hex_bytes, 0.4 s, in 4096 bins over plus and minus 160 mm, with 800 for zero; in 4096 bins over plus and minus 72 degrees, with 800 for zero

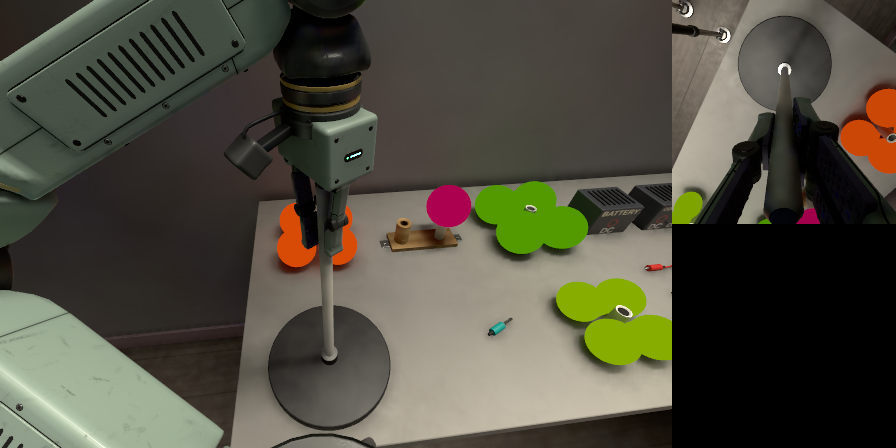R -11 245 253, 0 100 0, -61 1 79, 14. Base. Head -6 42. Camera 566, 0 67 74, 100 0 0

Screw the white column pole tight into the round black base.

808801800800800800C57800800800800800
